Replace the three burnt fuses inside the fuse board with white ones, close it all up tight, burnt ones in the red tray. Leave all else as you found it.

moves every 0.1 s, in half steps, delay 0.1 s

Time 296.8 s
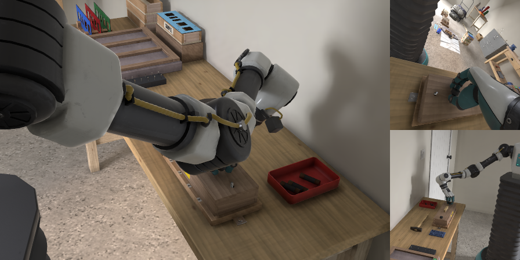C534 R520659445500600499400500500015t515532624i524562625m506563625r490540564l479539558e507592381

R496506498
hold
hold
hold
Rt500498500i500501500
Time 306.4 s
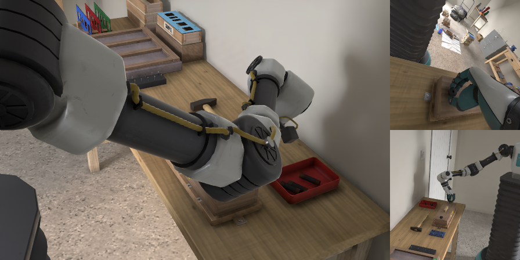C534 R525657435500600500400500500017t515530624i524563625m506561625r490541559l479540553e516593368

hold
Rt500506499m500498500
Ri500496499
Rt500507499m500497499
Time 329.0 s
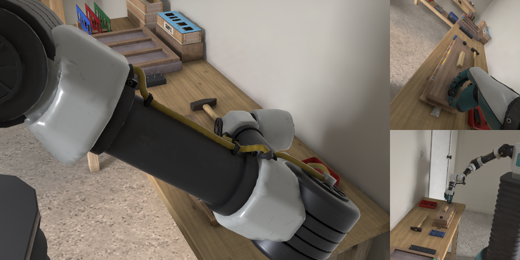C534 R525660434500600499475501597019t514529624i523563625m506563624r490540565l479540559e529590333

R496496500500570500500t505532486i498486495m499486494r500500497
R496496502500578500500t506532486i498485494m499485493r500500497l501501498
R496496502502584500500i498484494m500484493l501501498
R496496502502590498500t508530487r500500497l501501498
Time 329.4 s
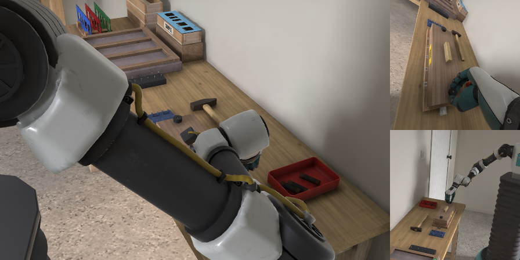C534 R525660434499600500535501594015t511532623i524561624m506562624r490540561l479540555e519602331

R496496502500594498500t509528489i497487496m499485494l500500498
R496496502498594500500t511525491i497489497m498487495r500501497l500500498
R498496502498594500500t512521493i498492498m498489496l500500498
R500496500498594498500t511515495i498495498m500491497r500501498l500501498
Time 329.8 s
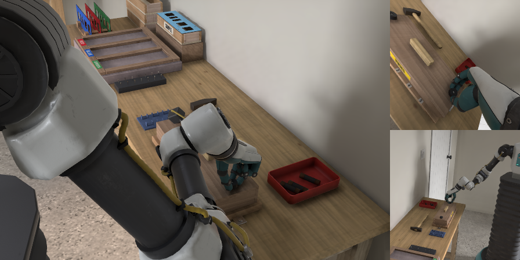C534 R525659435499600500586501551014t510532623i524560624m506563625r490541558l479541553e500614341

R500496498500568498500t511511497i498498499m500493497r500501498
R500496498500530498500t510507499i498500500m500495498l500501499
Rt510506499m500493497r500501499
Rt509510497i499498499m500491496r499501499
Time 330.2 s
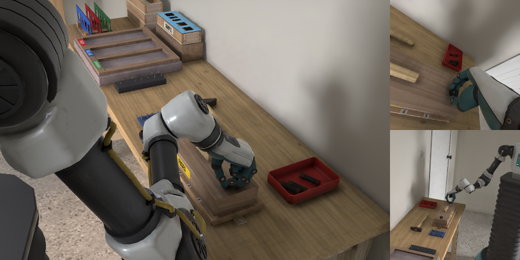C534 R525659435500600501597500523017t516531624i523561625m506564625r490542556l478542551e493617348

R498498496498500500500t502513496i499495498m500491496
R498498496498524500500t500517494i499492497m499490496
R498498498500558500500t499521492i499490497m499488495
R498498498500556500500t499523491i499490496
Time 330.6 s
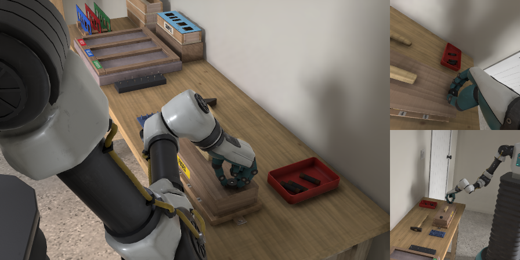C534 R525659435499600500599500510015t519532624i523561624m506562624r489543556l478542551e490617353

Rt502524491i498490497m500486494
R498496494t504522492i498492498
R498496494500502500500t505521493
R498498494t504519494i499494498m499488496r500501500
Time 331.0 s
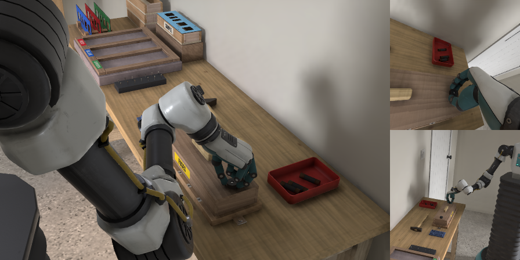C534 R525659435500600501600500492015t515532624i523560625m507563625r489543556l478542551e488616356

Rt503515495i499496498m498490496
Rt503511497i499497499m499492497
Rt501505499i500499500m500496499
Rt500499500i500499500m501500500r500499500
Rt500498500i500502500m500502500
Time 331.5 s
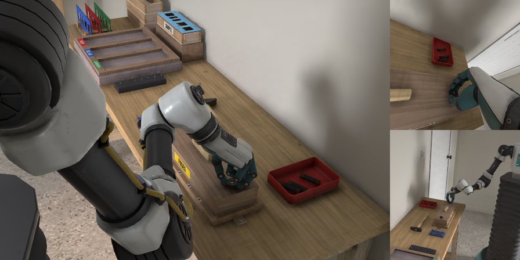C534 R525659435500600501600500491018t515530624i524561625m507565626r490543556l478542551e488616357

Rt500496500i500504500m500504500
Rt500492500i500509500m500508499r500499502l500499501
Ri500510500m500505500r500499504l501498505
Rt500496500i500506500m499502500l500499503
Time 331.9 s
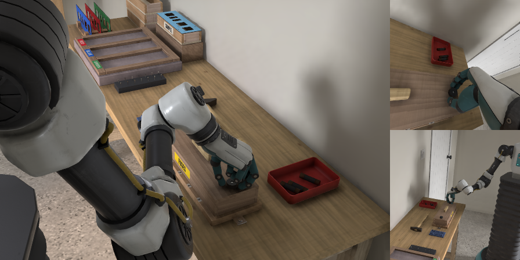C534 R525659434500600500600500491032t515523624i524570625m507572625r490541558l478541553e488617356

Rm499500500r500499506l501499505
R498490500l501499504
R498480500r500499505
R500464500500498500500r500500502l500500502
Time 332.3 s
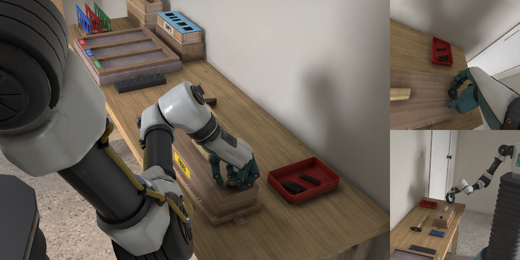C534 R525658434500600500600500491035t515522624i524572625m506571625r490540564l479539558e489616356

R502450500500494500500r500500502l500500501
R506440502500486500500
R510436503500478500500
R512436507498472500500
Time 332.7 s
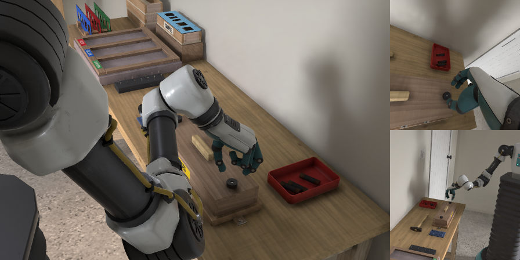C534 R527645435500600500600500504035t515522624i524572625m506571625r490540566l479539559e494614355

R516434509500466500500
R516436509500464500500
R516440507500466500500
R512452505500474500500
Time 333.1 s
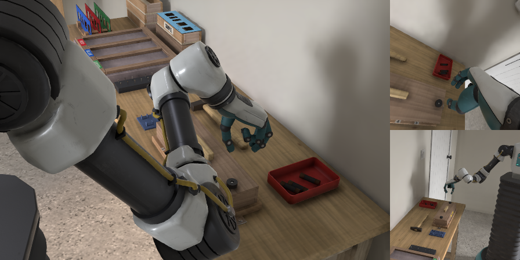C534 R531634437500600500597500526035t515522624i524572625m506571625r490540566l479539559e506609353

R508466504500482500500
R502480504500490500500
hold
hold
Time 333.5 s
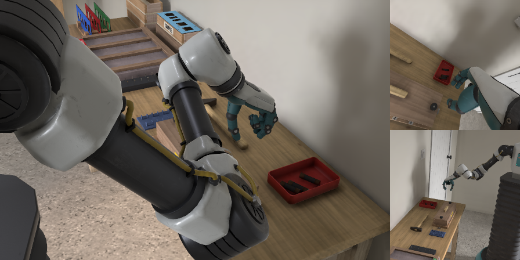C534 R532629438500600500594500534035t515522624i524572625m506571625r490540566l479539559e511605352

hold
hold
hold
hold
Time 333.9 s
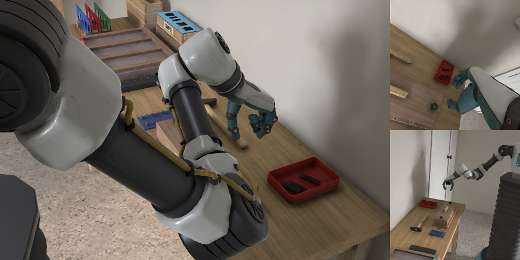C534 R532629438500600500594500534035t515522624i524572625m506571625r490540566l479539559e511605352

hold
hold
hold
hold
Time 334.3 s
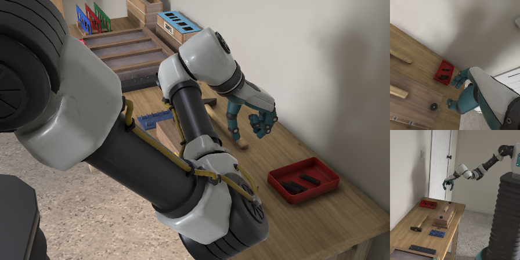C534 R532629438500600500594500534035t515522624i524572625m506571625r490540566l479539559e511605352

done
